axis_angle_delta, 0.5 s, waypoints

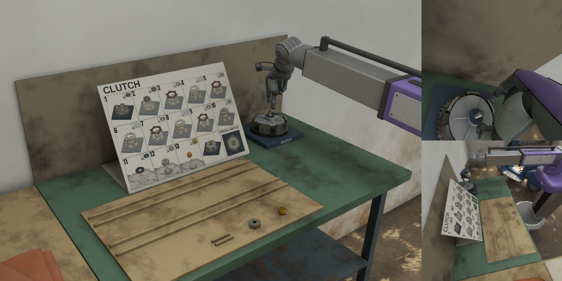R 882 38 122, -1 1 -100, 93 -38 -2, 24, tips 15 18 122, 15 77 123, 6 36 86, -9 31 79, -18 32 70. Base. Camera -258 863 656, 80 -42 -44, -46 -89 1

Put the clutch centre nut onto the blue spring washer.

position: -6.6 3.0 0.1; rotation: -0.03 0.00 -1.00 2.7; gripper: 1.7; thumb: -0.1 0.1 0.0; index: -0.1 -0.2 0.0; middle: 0.0 0.0 0.1; ring: 0.0 0.0 -0.1; little: 0.0 0.0 0.1
